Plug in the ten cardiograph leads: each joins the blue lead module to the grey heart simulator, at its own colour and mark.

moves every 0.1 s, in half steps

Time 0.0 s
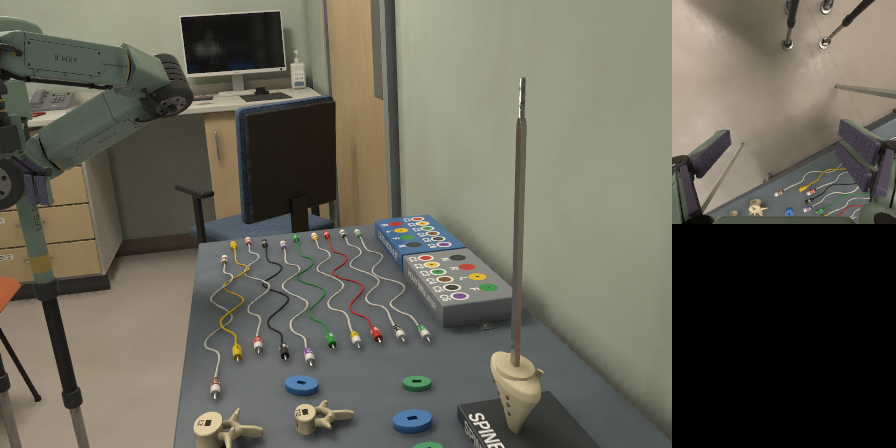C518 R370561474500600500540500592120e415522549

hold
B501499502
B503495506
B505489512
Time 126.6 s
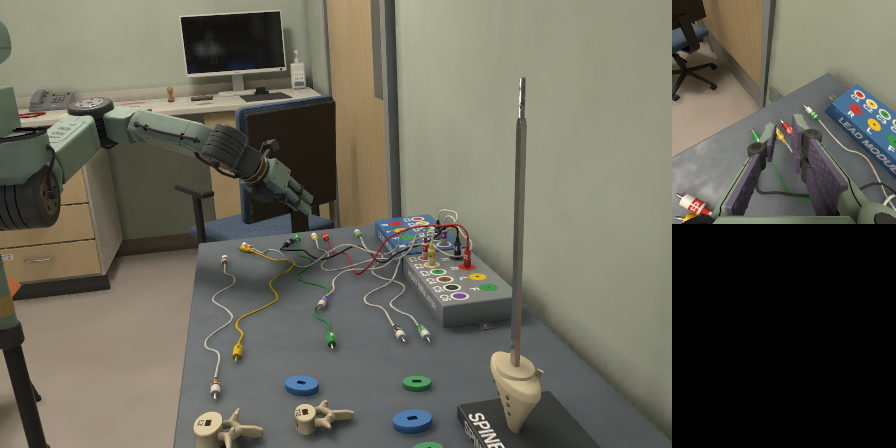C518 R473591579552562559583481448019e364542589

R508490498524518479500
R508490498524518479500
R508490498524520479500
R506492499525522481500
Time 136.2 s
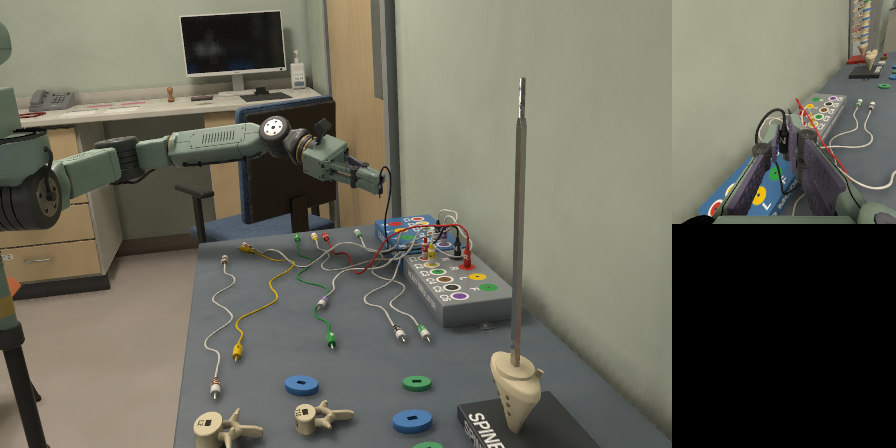C518 R514573548581527447441528424011e375563590

R534524485475472495500
R532526485476472495500
R528526486478472492500
R524528489478472490500
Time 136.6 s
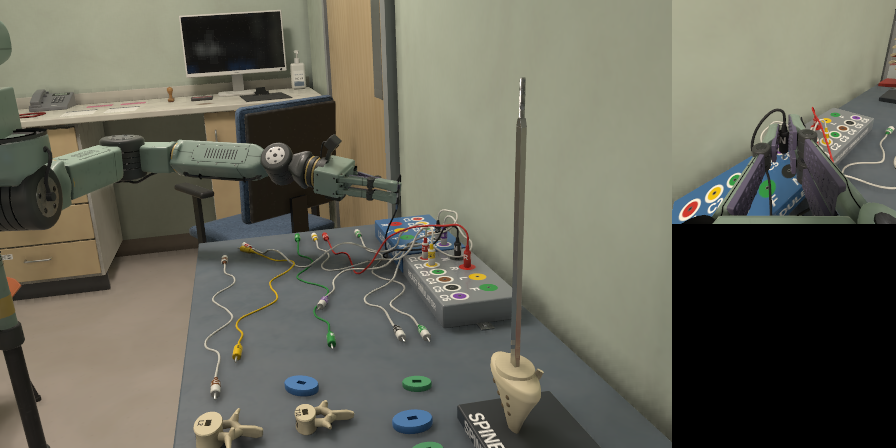C518 R521578544591515461459515410011e377562589

R520530490480470490500
R518530490482468489500e540470494
R515528493486466491500e543472489
R513530495489464494500e550474486
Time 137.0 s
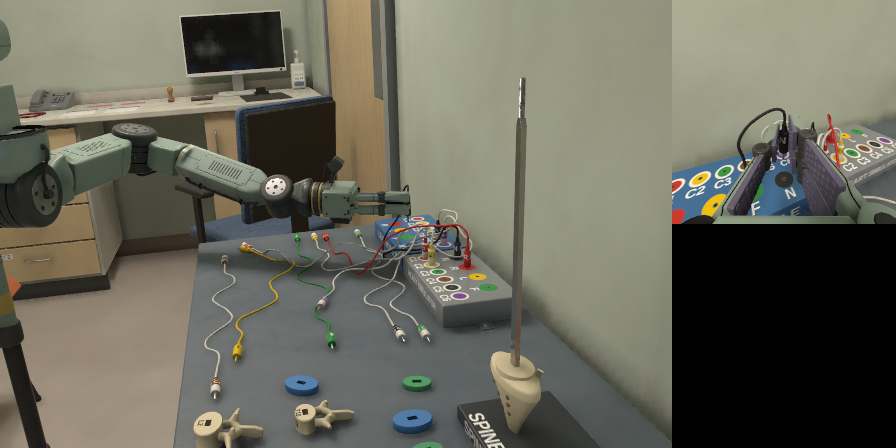C518 R525584542598503482482503402011e385557588

R509528496494462499500e557472480
R509526494496462503500e559474478
R507524496497462507500
R505520497498464509500
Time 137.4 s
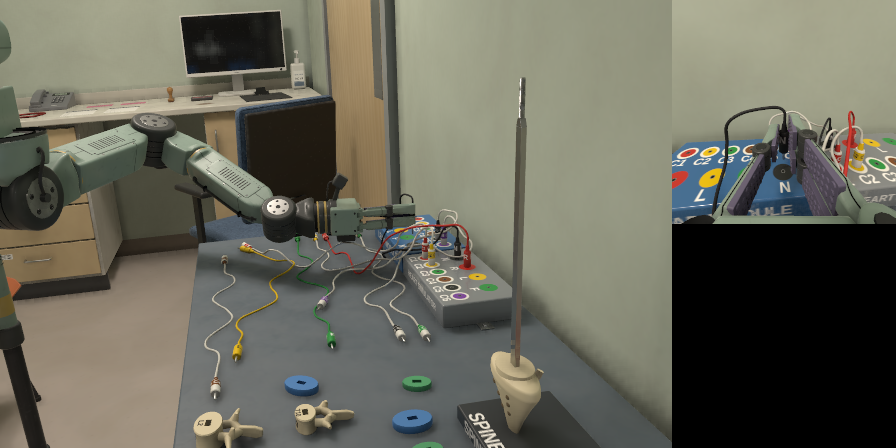C518 R527590542599504510510499400011e397552583

R502512498499478506500
hold
R502500498
hold
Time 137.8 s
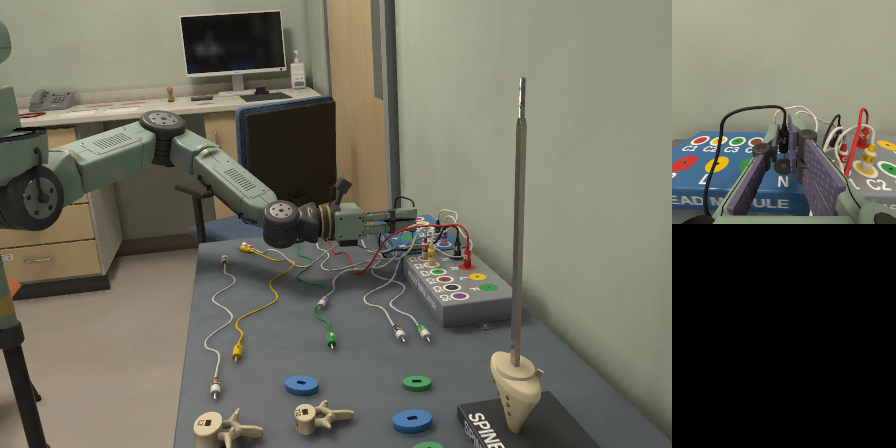C518 R527592541598507519519499402011e402551581

R500500500
hold
R500502500
R502504500
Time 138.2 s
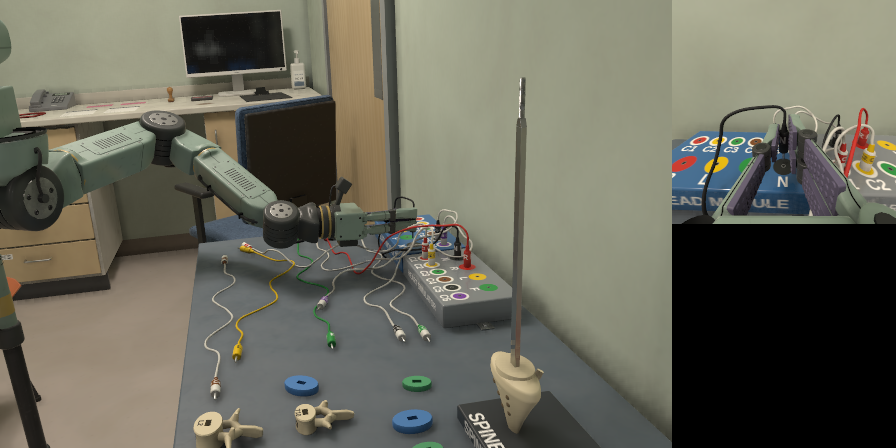C518 R527592541598507519519499402011e402552581

R502508500
R500510500
R500512500
R500510500
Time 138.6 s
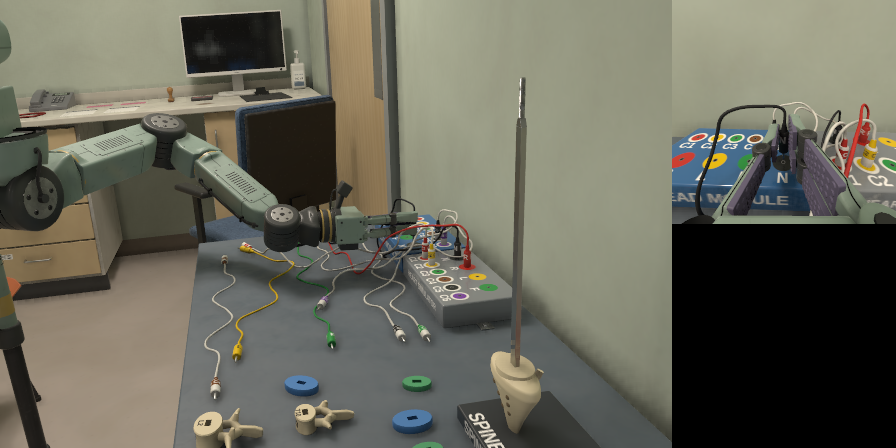C518 R527594541598507519519499402011e402553581

R500510500
R500512500
R500512500
R500514500
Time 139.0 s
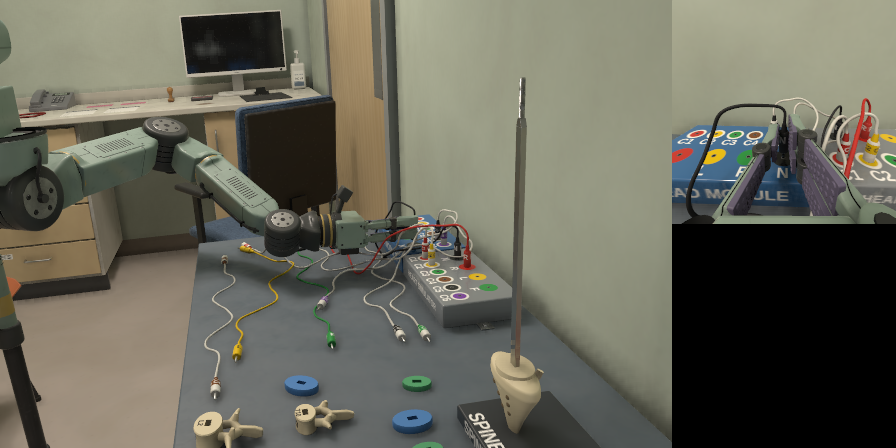C518 R527596541598506519519499402011e402555581

R500516500
R500518500
R500516500
R500520500
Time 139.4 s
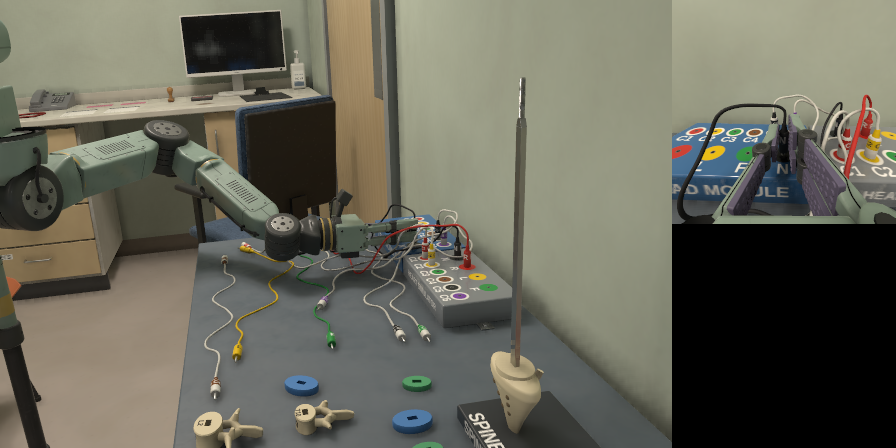C518 R527597541598505519519499402011e403557581

R500524500
R500528500
R500528500
R500528500
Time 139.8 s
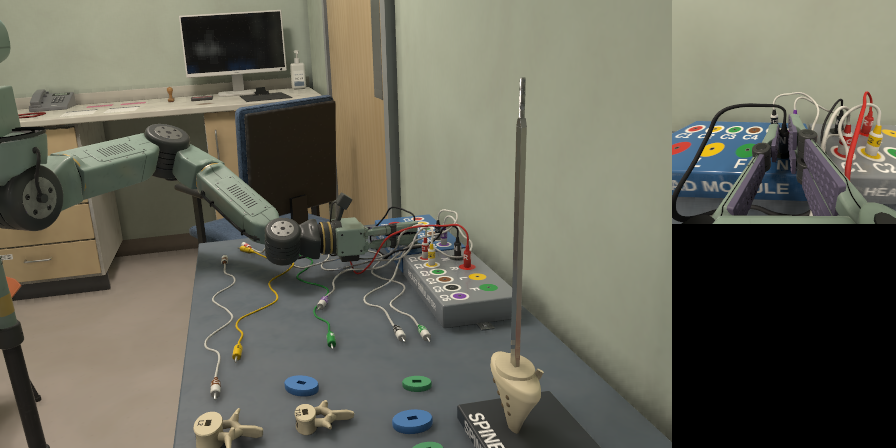C518 R527599541598504519519499402011e403559581

R500530500
R502504502500500500500
hold
hold
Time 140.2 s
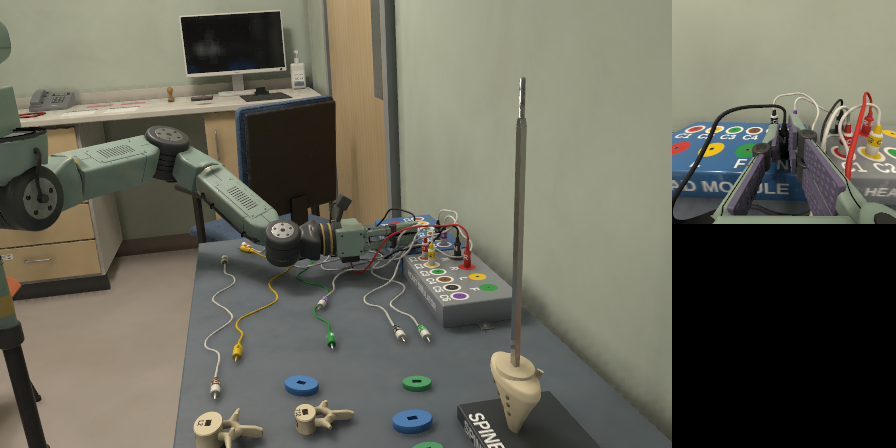C518 R527599541598503519519499402011e403560581

hold
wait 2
R502500500
R502496500
hold
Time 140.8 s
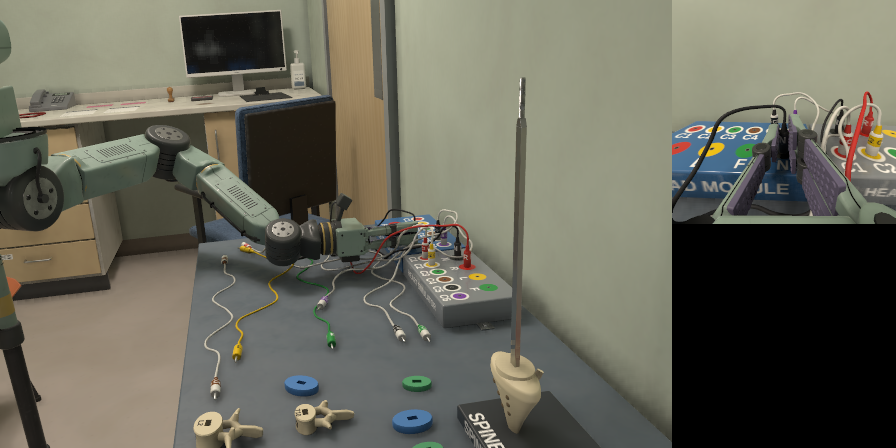C518 R527599541598504519519499402011e403559581

hold
hold
R502498500500500500510
R502498500500500500508
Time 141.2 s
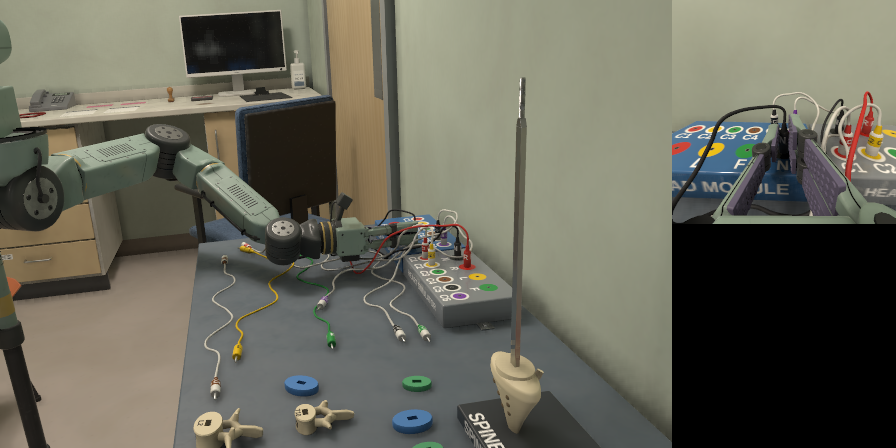C518 R528598541598504519519499402013e403559581

hold
hold
R496502501
R483500497
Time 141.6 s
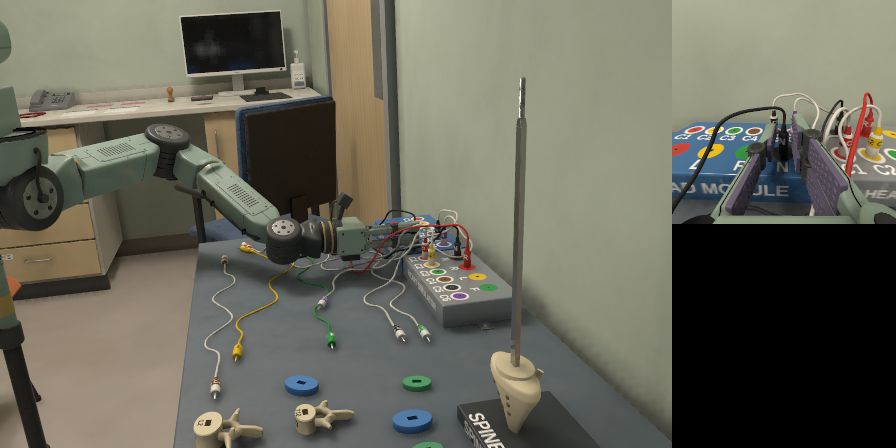C518 R527598541598504519519499402019e403559581

R473496495498498500500
R479490496489492504500
R491484496478486511500
R497484495473484516500
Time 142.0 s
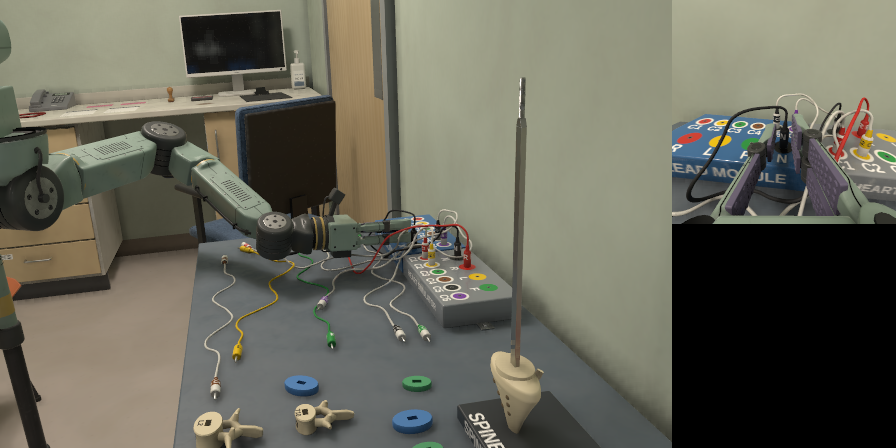C518 R523596541597510524525492403019e401557581

R497482495473482516500
R497480495473480516500
R496480493473480516500
R498480490475482515500
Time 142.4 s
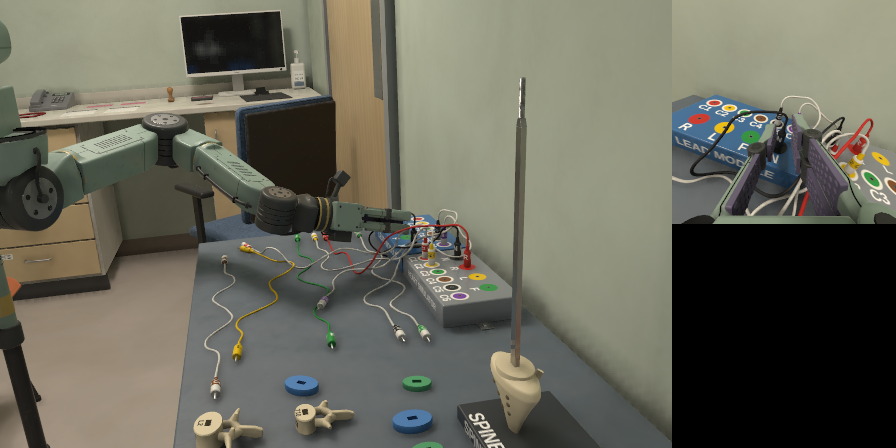C518 R522592539590527533540476411019e404551579

R498480488473482516500
R498480488473482516500
R497480486475482515500
R497478484475482515500e525480481
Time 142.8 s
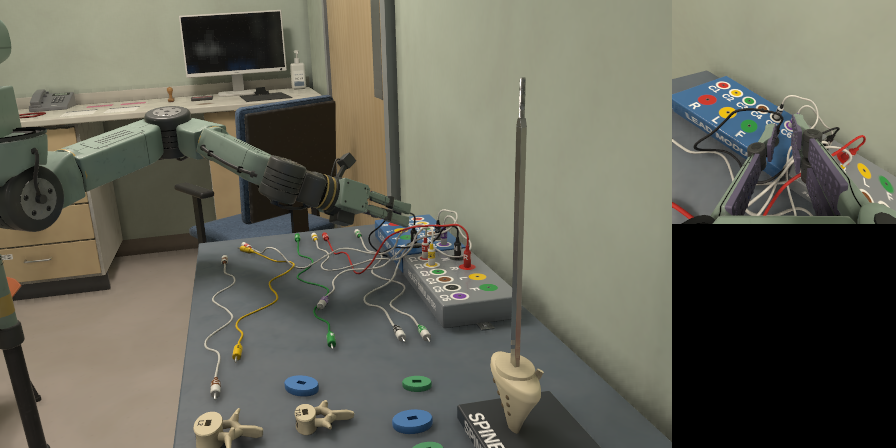C518 R522588537581544538554465424019e408548577

R498476480473482516500e526478478
R500476478473482518500
R499478474475482519500
R500476467475482519500
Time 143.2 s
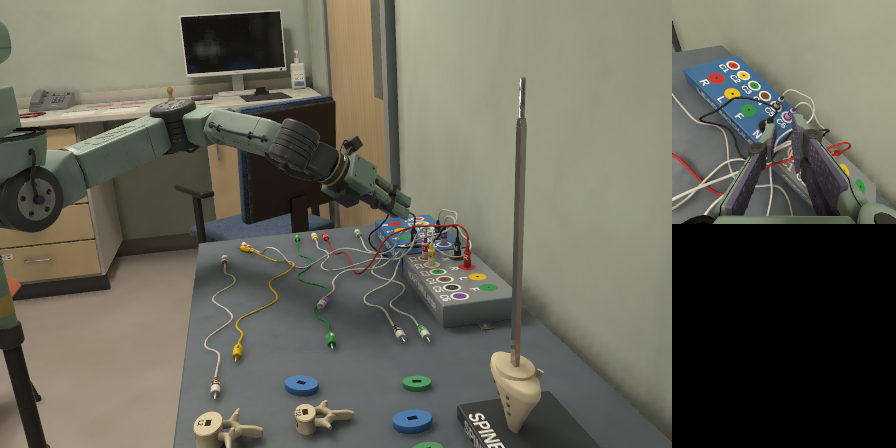C518 R521583532569562537569459440019e414544572

R500474459475482519500
R499476453475484519500
R500478447475484519500
R500484439475482519500
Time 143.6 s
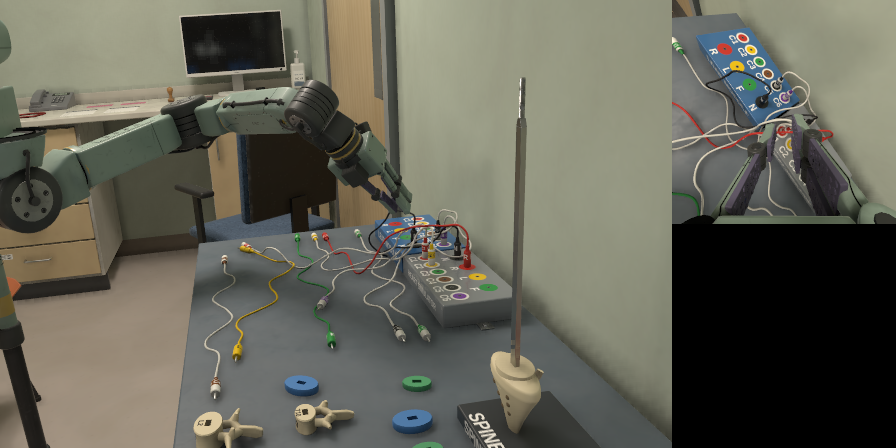C518 R521577521554578532581461458019e423542564

R503488432475482517500
R504492426475482517500e548494444
R504498420475480517500e549494437
R506504415477480517500
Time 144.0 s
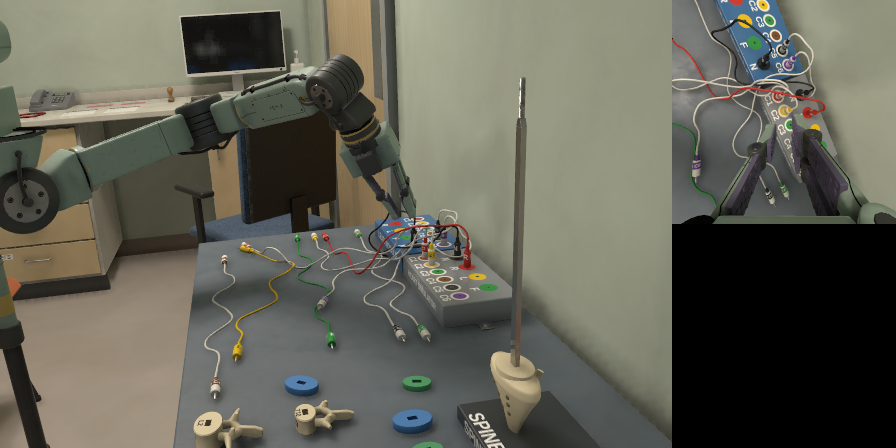C518 R522576505539589523591466477019e434541552

R505512413477480517500
R507522413477480517500
R507530413479480516500
R507540411477478517500e534522434
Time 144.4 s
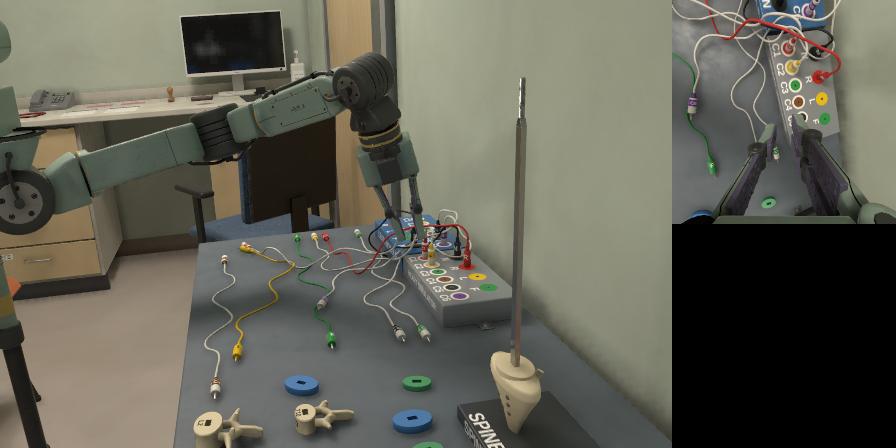C518 R523580486524597511597477497019e443545537

R508548417477478517500e530524437
R507556431479480516500e526532446
R506558446481482516500
R506550468484486513500
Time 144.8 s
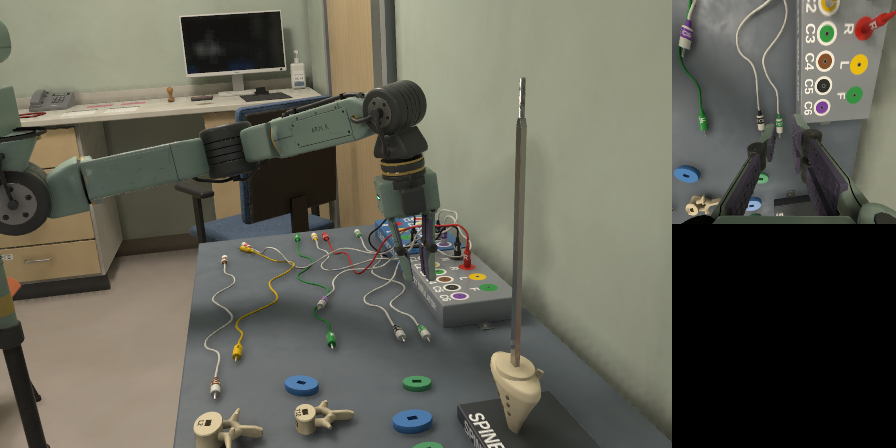C518 R524592471509600499599491515019e448551525

R505542483488488511500
R501524494493494505500
R500508500
R500500502500500500500
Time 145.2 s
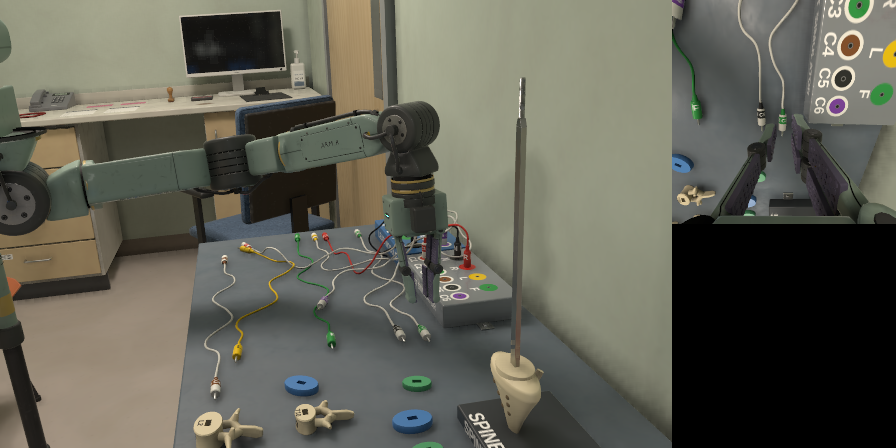C518 R525597469504600493598497520019e449556522

hold
hold
R500520500500502500500
R500540498500504502500
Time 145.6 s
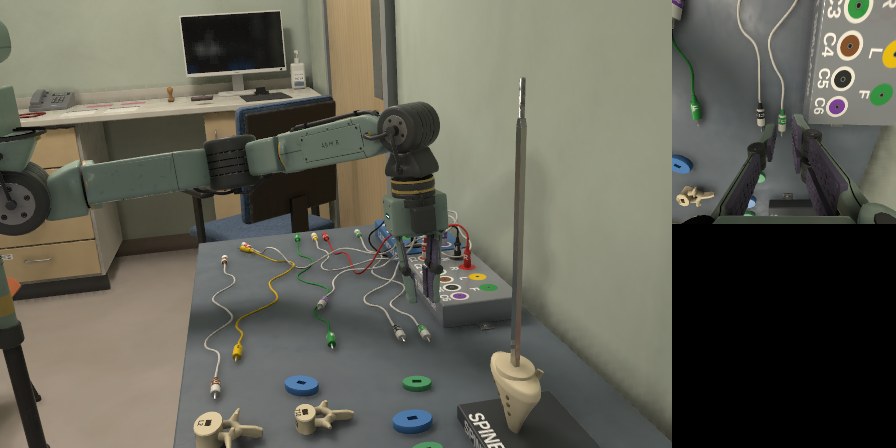C518 R525599469504600493598497520019e449556522

R500550498501504504500
R500546498501504504500
R500538500e500514500
R500528500500502500500e500508502
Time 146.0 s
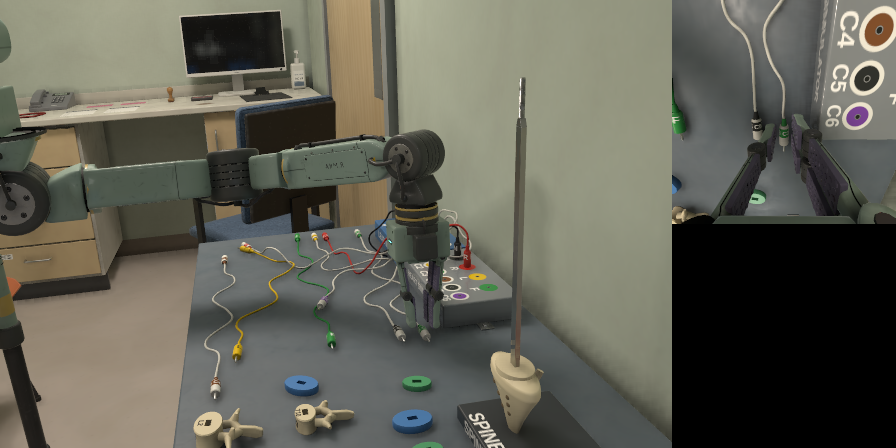C518 R525609468501600494599500517019e449561522

R500518500
R500512500
hold
hold
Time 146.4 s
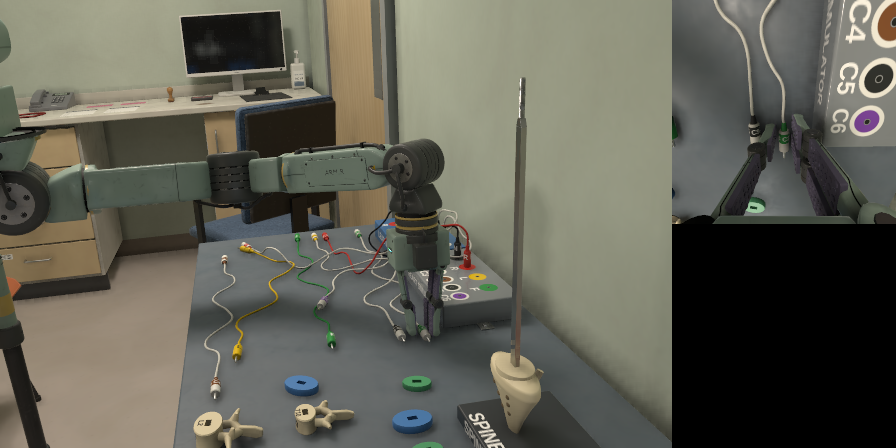C518 R525611468502600494599499517019e449562522

R500502500498500500481
hold
hold
hold
hold
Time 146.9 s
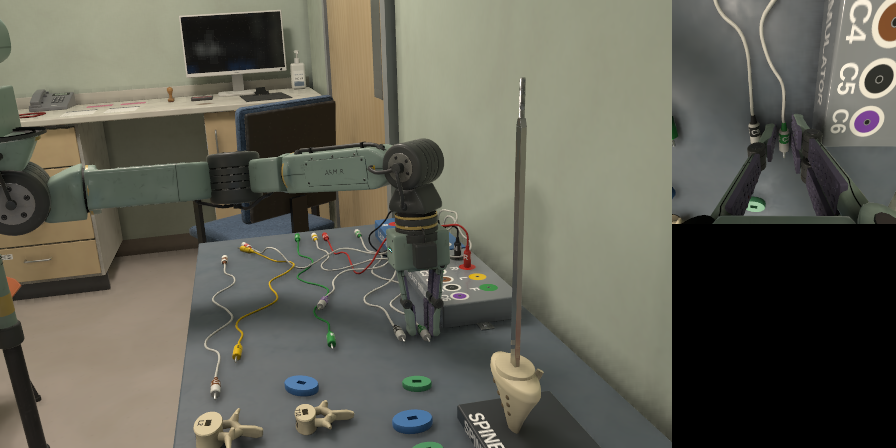C518 R525611468502600493599499517019e449562522

hold
hold
hold
hold
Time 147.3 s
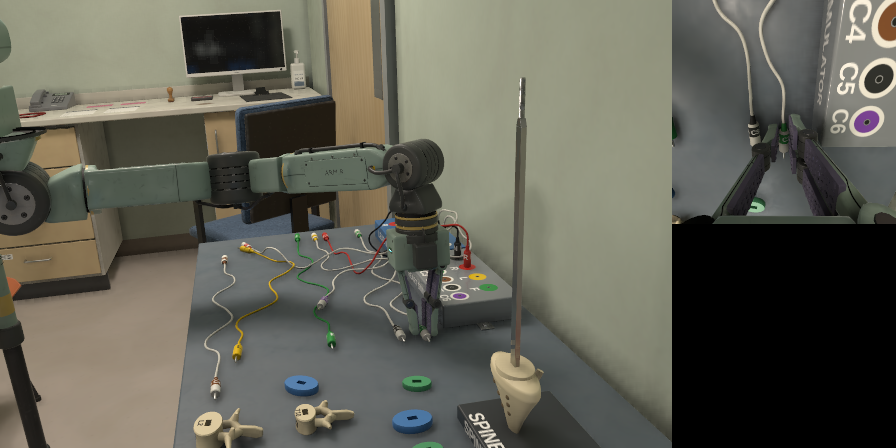C518 R525611468502600493599499517011e449562522

hold
hold
hold
R498480500505504497500
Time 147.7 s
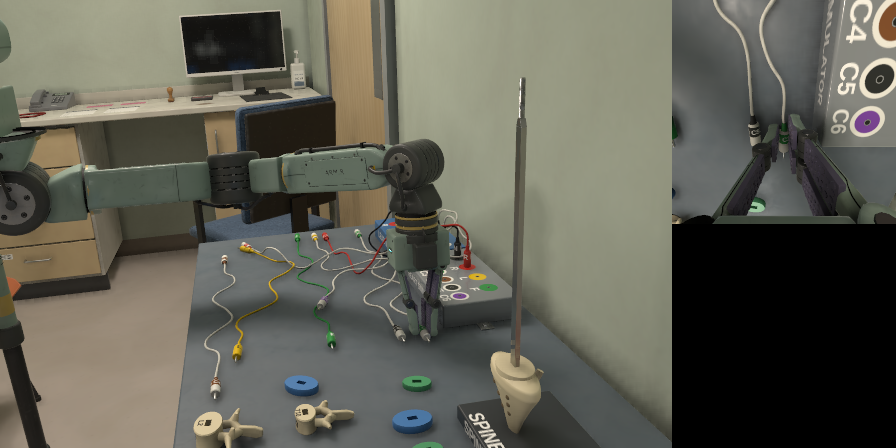C518 R525611468502600493599500517011e449562522

R495456503511510492500
R490434510514516487500
R485424519517518484500e489452529
R488426531521520482500e485448536
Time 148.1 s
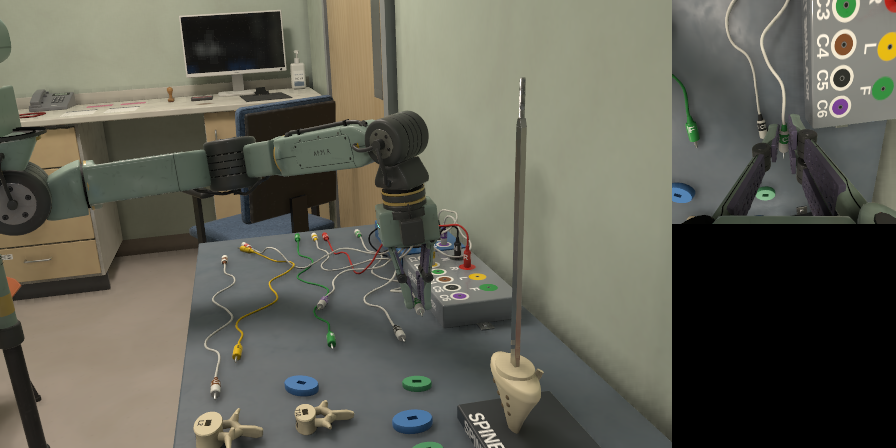C518 R523599471511599502599489506011e448555526

R493430544523522481500e485454536
R500440553523520483500e482458534
R510450559523520483500
R518462560523520483500
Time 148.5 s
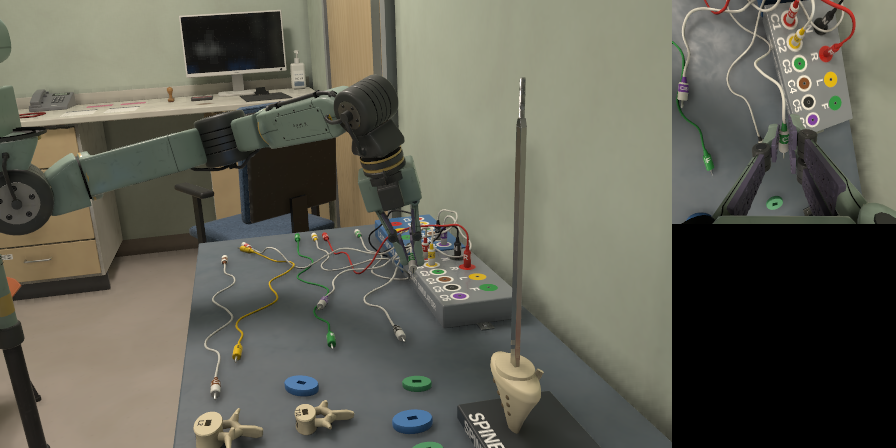C518 R523585481526595516596476487011e444546534

R522472561525520483500
R524484556525520481500
R522492551525518481500
R521500545525518481500
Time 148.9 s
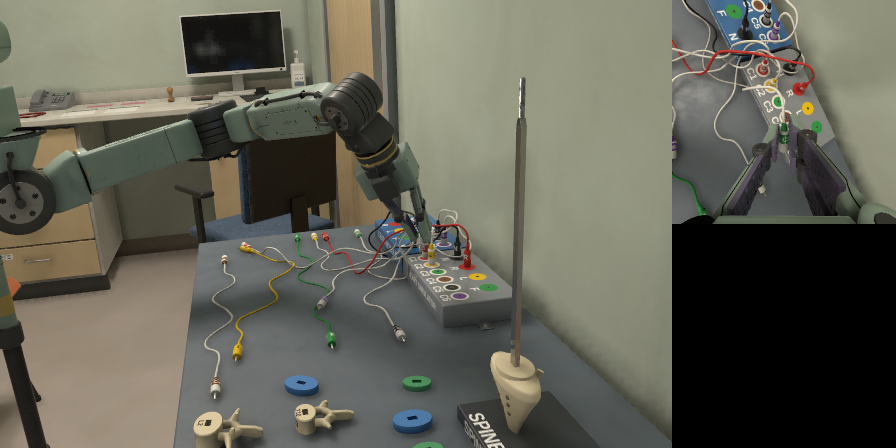C518 R528581494542586528589467468011e440542541

R520504537525520483500e481488528
R518510529525520483500
R515512524525518481500
R512514518523518481500
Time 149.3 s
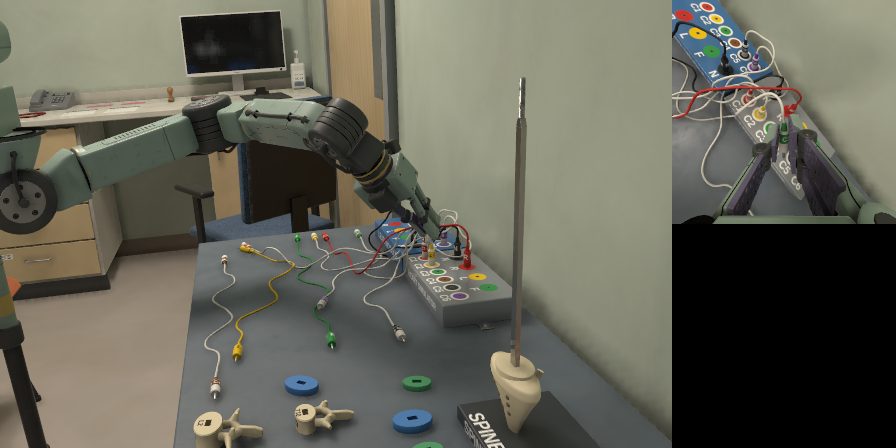C518 R532583501558573536578463449011e437541547

R509516513523520483500
R506516511525520483500
R504514507525520483500
R503514505525520483500
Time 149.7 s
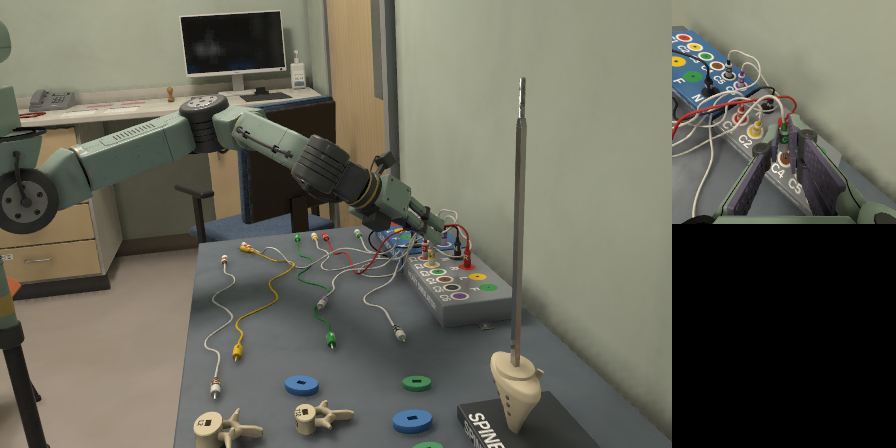C518 R533586503572557539564465432011e434541551

R503512504523520483500
R501512504523520483500
R501510504523520483500
R500510502523522483500e490494510
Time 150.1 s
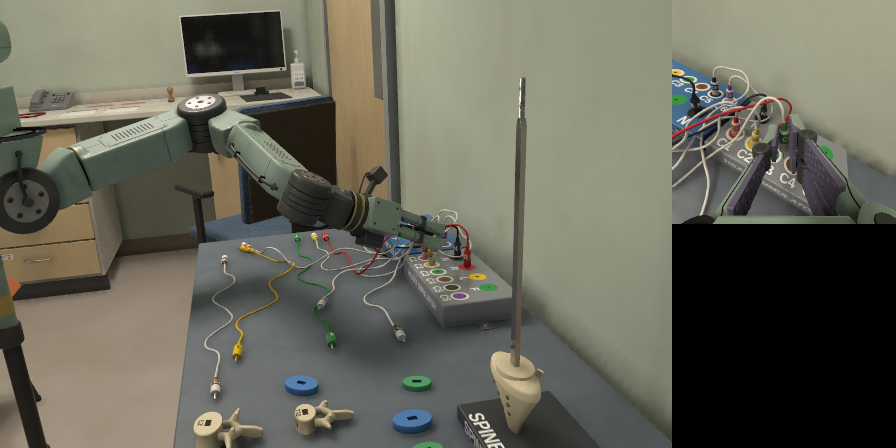C518 R534589504585540535548472417011e432542554

R500508502523520483500
R498506502523520483500
R500506500523522483500
R500506502525522483500
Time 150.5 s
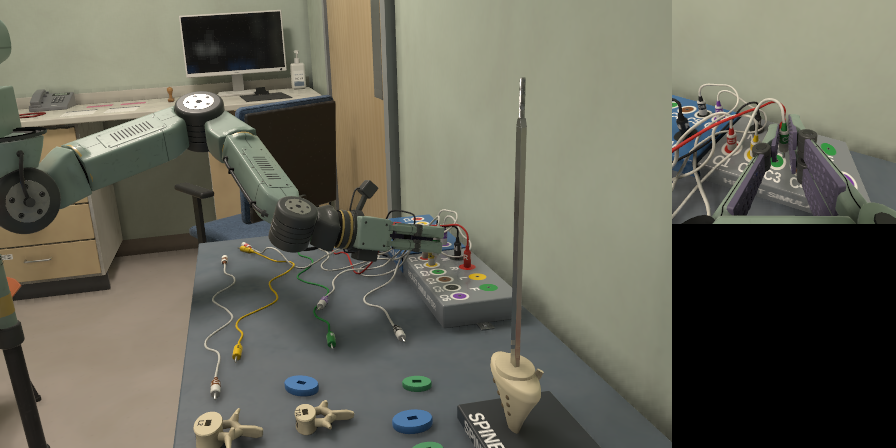C518 R534590504594523527531482407011e429541557

R500506502525522483500
R498504502523522483500
R498504500522520485500
R500502502515512491500
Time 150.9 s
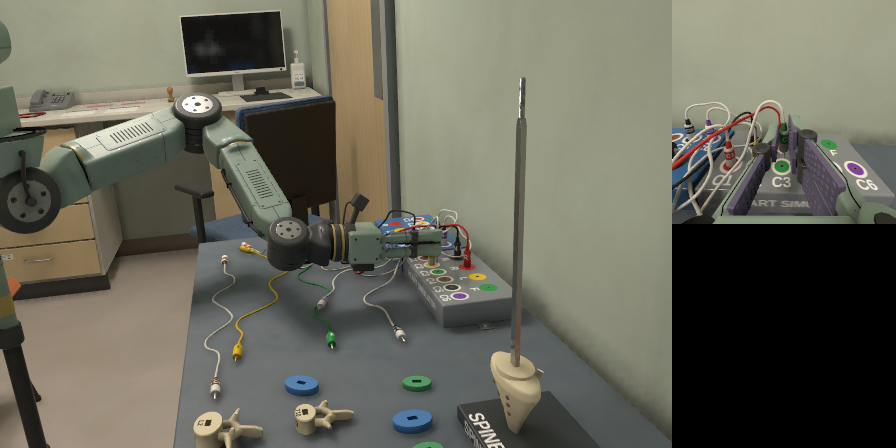C518 R533591505599508514514497401011e427542560

hold
R500500500
hold
hold
R500504500
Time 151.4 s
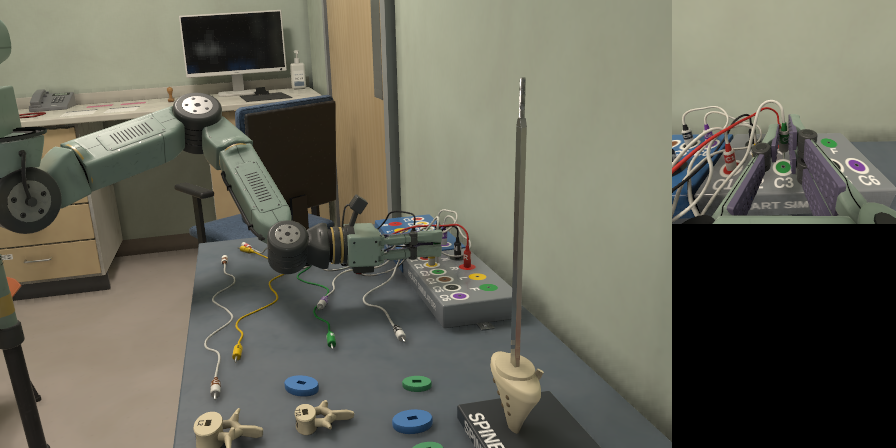C518 R533591505599506513513499401011e427542560

R500510500
R500512500
R500512500
R500512500
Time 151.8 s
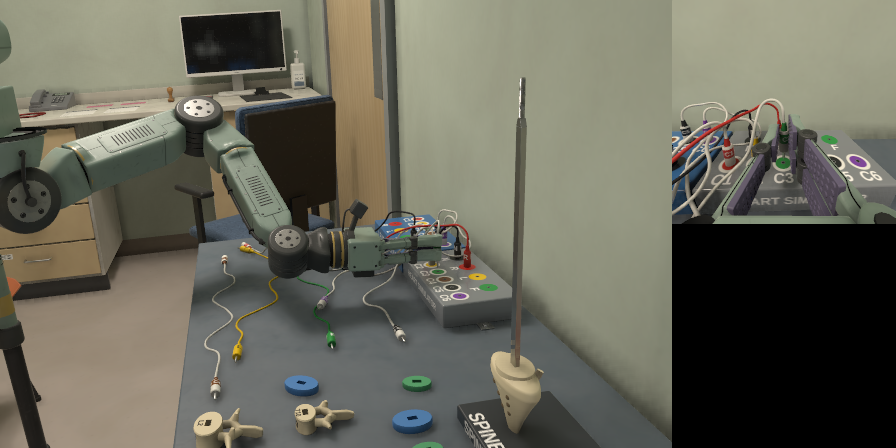C518 R533594505599506513513499401011e427544560

R500512500
R500512500
R500510500
R500510500
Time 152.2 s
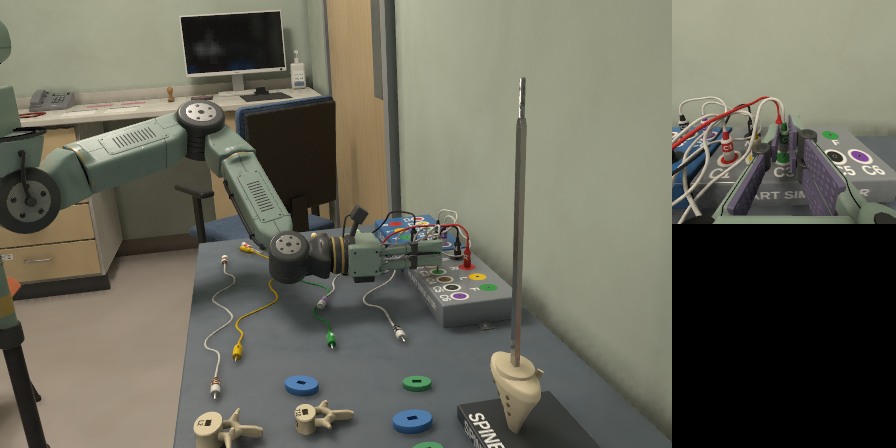C518 R533596505599506513513499401011e428546560

R500514500
R500516500
R500518500
R500518500
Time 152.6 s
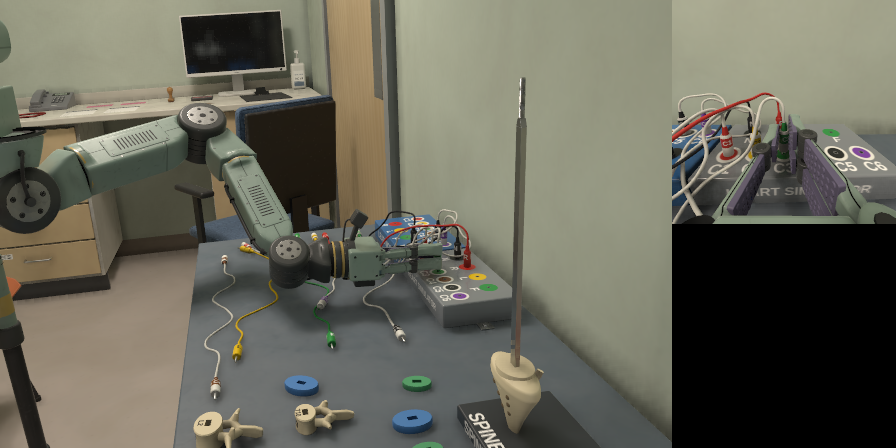C518 R533598505599505513513499401011e428548560

R500522500
R500524500
R500528500
R500524500
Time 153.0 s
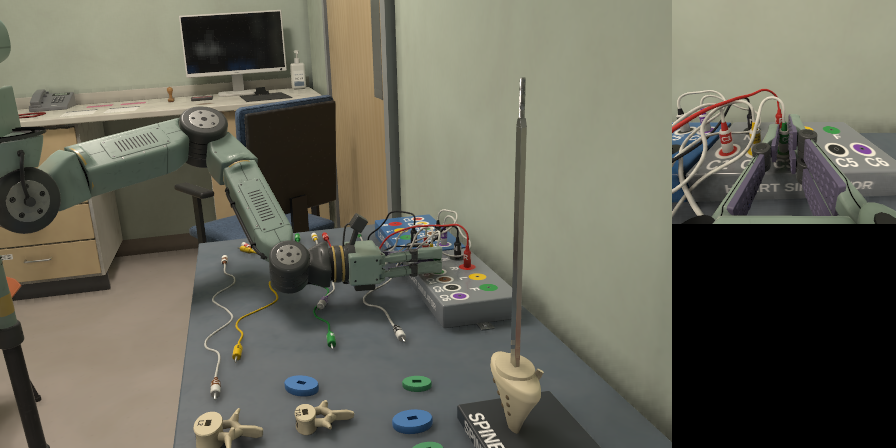C518 R533599505599504513513499401011e429549560

R500528500e505504495
R500530500
R502504500500500502500
R502504500499500506500
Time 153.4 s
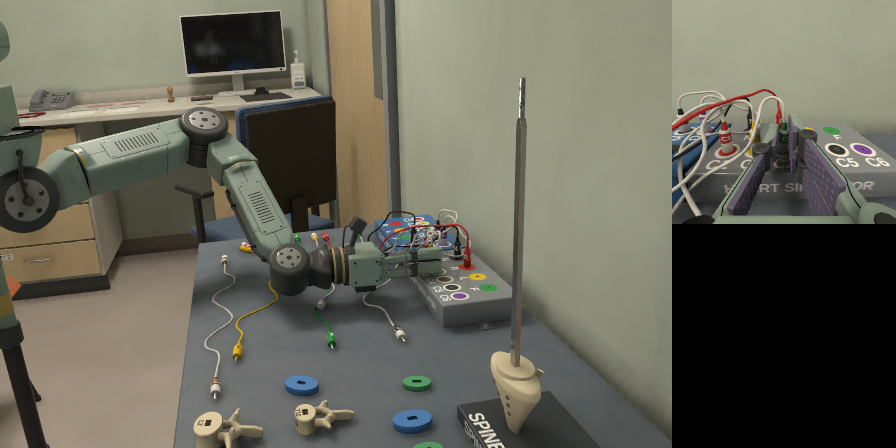C518 R533599505599502513513499401011e429549559

hold
hold
hold
hold
R498500500501502504500
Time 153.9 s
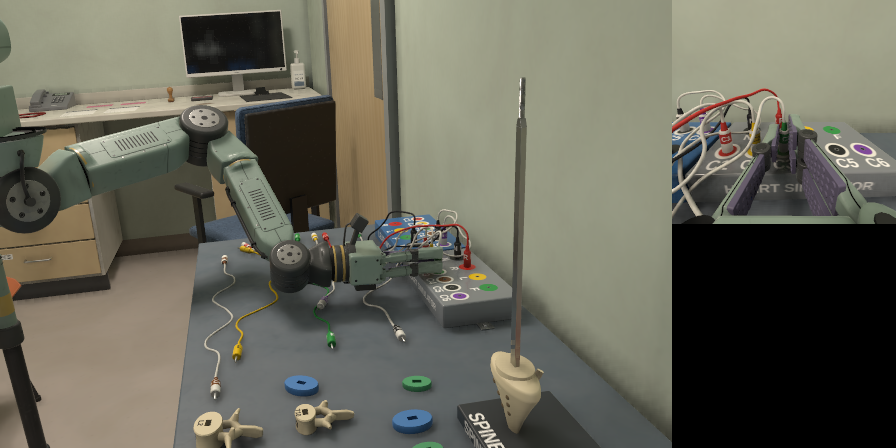C518 R534599505599504513513499401011e429548559

R498496500
hold
hold
hold
R498498500500498500510
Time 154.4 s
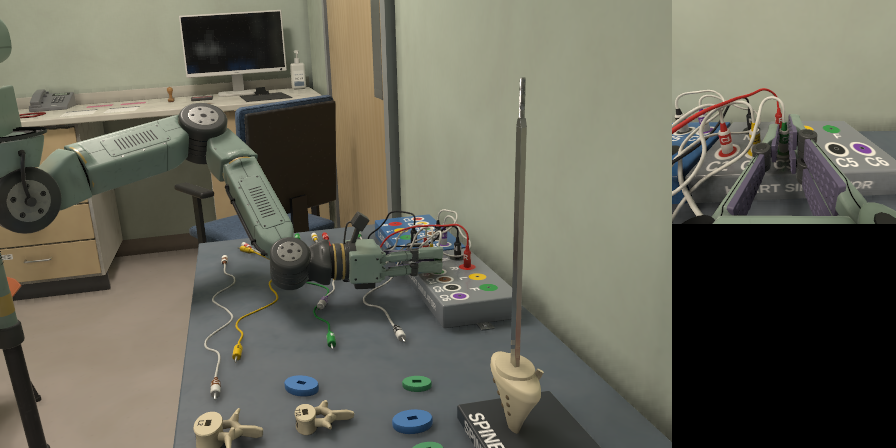C518 R534599505599506512512499401011e428547560

R498498500500498500508
hold
hold
R498500498
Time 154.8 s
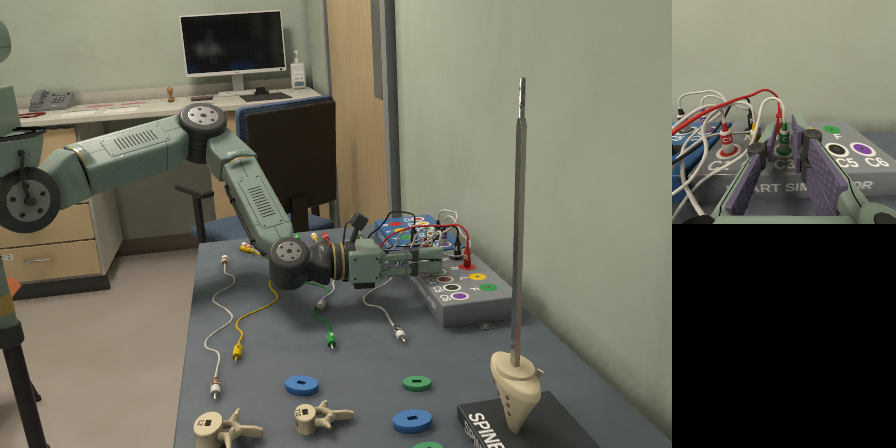C518 R533599505599506513513499401019e429547560

R485498497
R473494497498500500500
R477484498489494508500
R487474498479486516500
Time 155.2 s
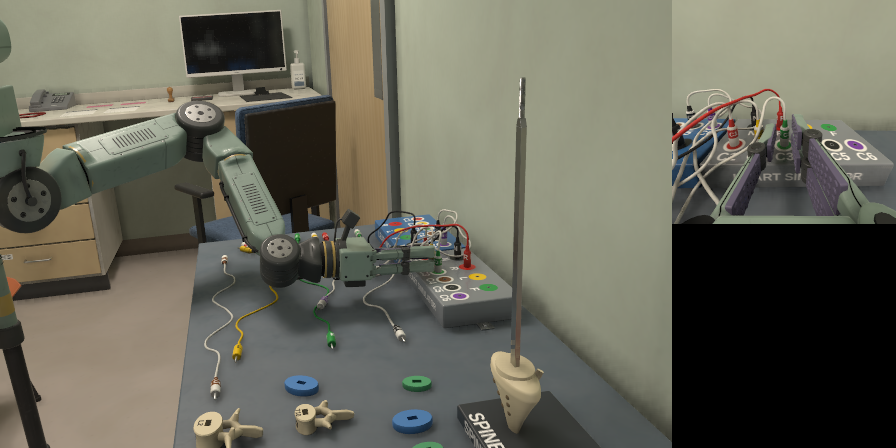C518 R529597504599509514515496401019e427546561

R491470496476482521500
R489472494474482522500
R489472494474482522500
R489472496474482522500
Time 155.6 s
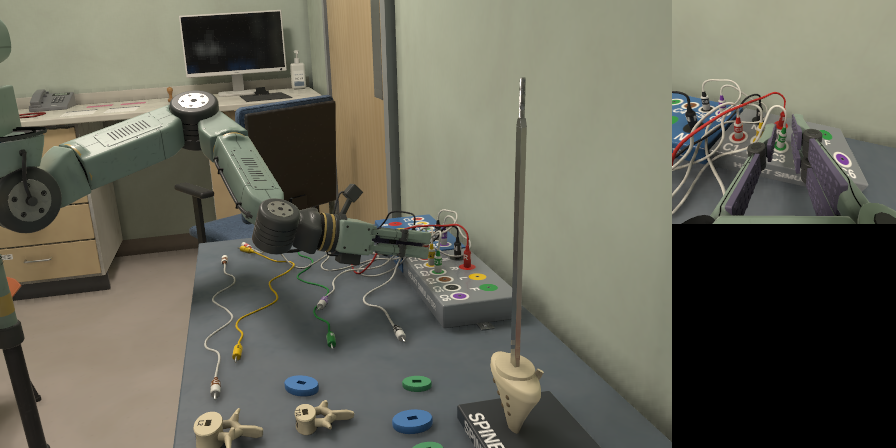C518 R527591503593528524530481406019e426540560

R487474496476482521500
R487476496476482521500
R484474493474482522500
R480476492476482521500
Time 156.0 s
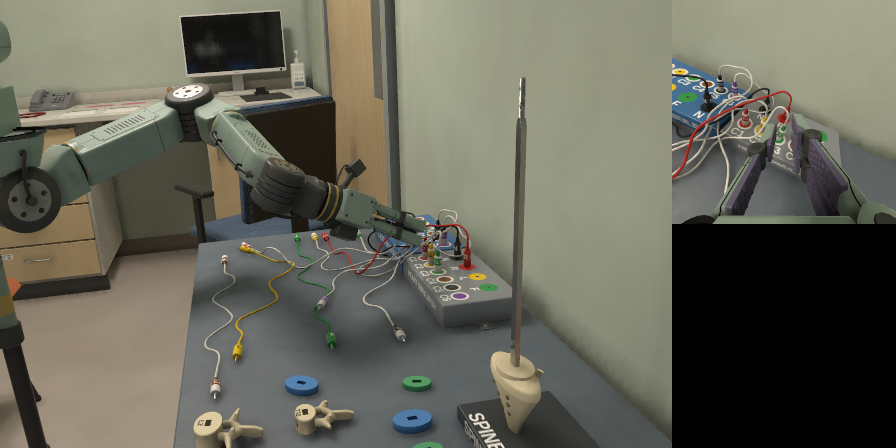C518 R524585502583548528545470416019e426536560

R476474493476482523500
R473476489474484524500
R467478486474484524500
R460482482476482523500e501488494
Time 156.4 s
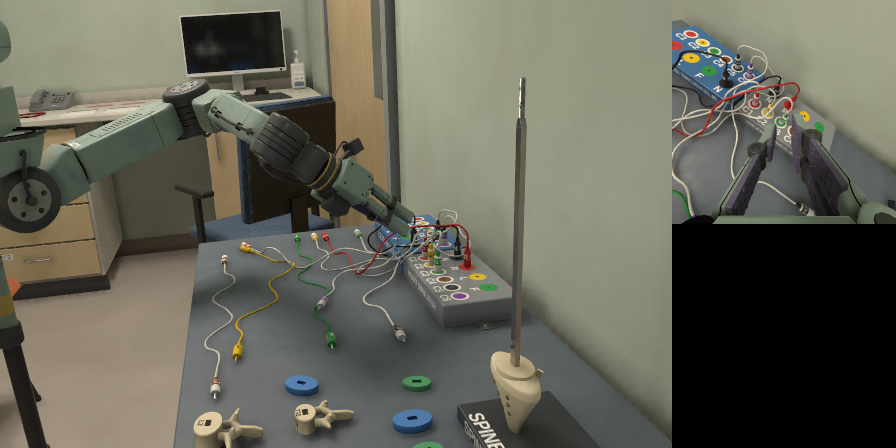C518 R517580500570566527561464429019e425534559

R448486474476482523500e502488491
R438490467478484523500e503492493
R427498462478484523500
R418506455478482523500
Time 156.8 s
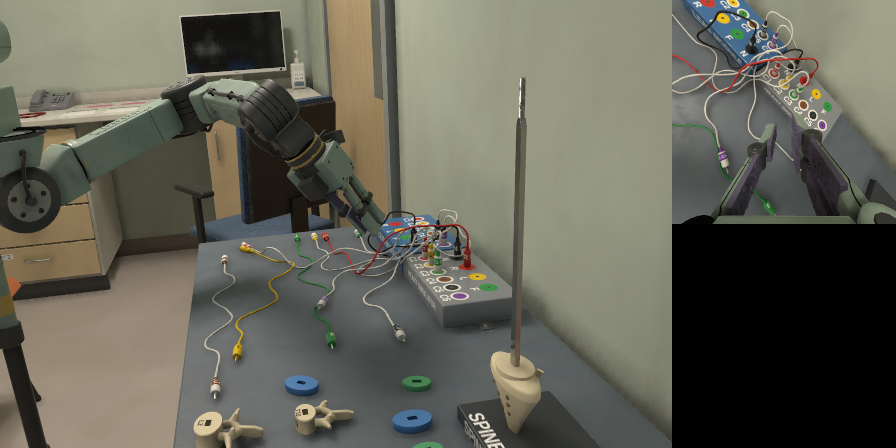C518 R504578493554582522575465444019e426533558

R417514453478480525500
R416520449478478525500e514510489
R419526451480476522500e514512489
R416530449480476522500e516520489
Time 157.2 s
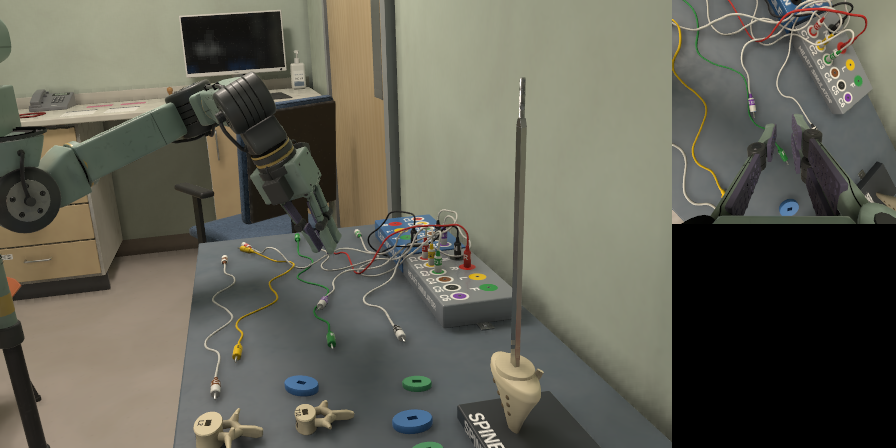C518 R486581483536592515588471463019e428535556

R418536447480476522500e518526488
R422538448480476522500e515522491
R422542446480476522500
R422546446482476522500
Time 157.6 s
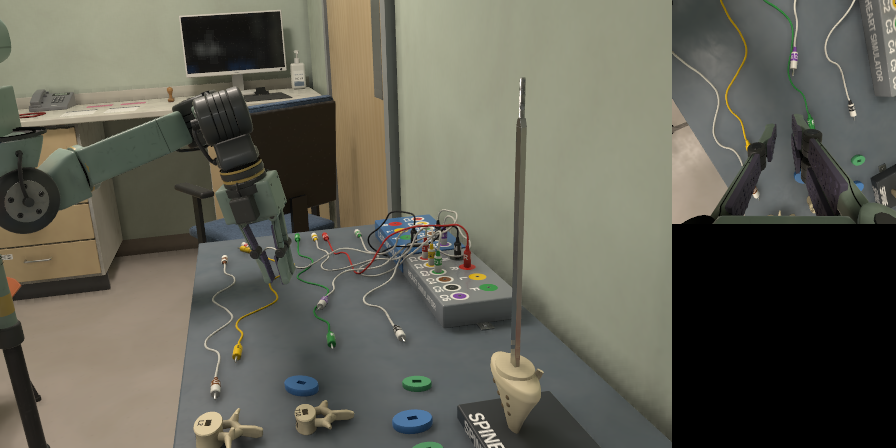C518 R468589471519598505597482483019e432541554

R429548451482476522500
R441548459484478520500
R460546471487480517500e506536501
R474540483489484516500e501528504
